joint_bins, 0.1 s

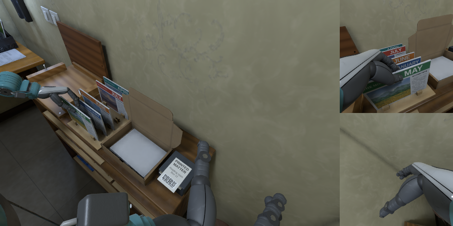R joints 51 7 17 138 -6 -107 92, 498 -372 476, 96 26 -10, 23 -93 -28, 96, tips 15 -12 123, 21 106 124, 4 106 125. L joints 0 60 -7 127 47 -45 57, 450 259 157, 20 -54 -82, -98 -15 -14, 0, tips 15 -41 124, 21 -56 125, 4 -55 125. Torso joints 361. Base. Camera 350 -372 700, 51 47 -72, 72 -70 6

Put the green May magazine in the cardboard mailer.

127 128 128 128 128 129 128 255 128 128 128 128 128 128 128 128 128 142 129 122 133 129 118 136 0 128 128 128 128 128 128 128 128 128 129 128 128 128
